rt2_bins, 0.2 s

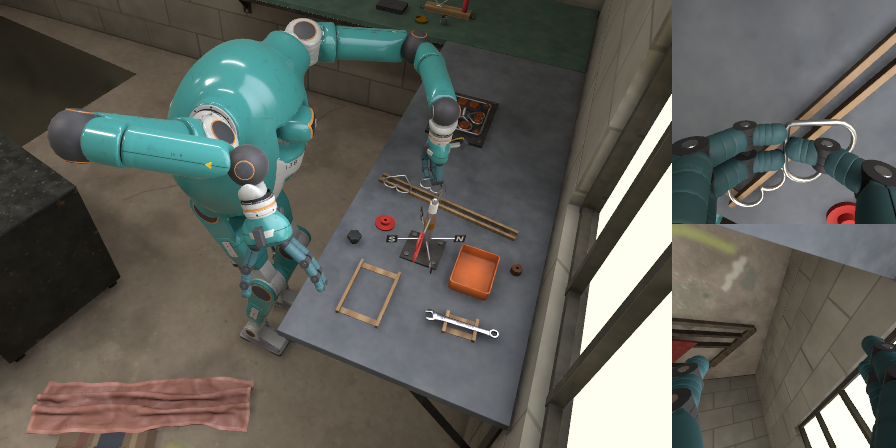R 368 -496 273, 41 -33 -85, 89 34 30, 126, tips 0 -75 146, 12 74 147, -12 74 147. L 503 132 56, 1 1 -100, 55 -84 -1, 0, tips 0 10 130, 12 -6 131, -12 -6 131. Base. Camera 660 -964 1075, -25 61 -75, 92 40 2

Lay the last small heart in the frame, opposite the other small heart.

0 128 128 128 128 128 128 0 128 128 128 128 128 128 128 128 128 127 154 138 128 113 104 255 128 127 127 128 129 127 128 129 127 128 128 128
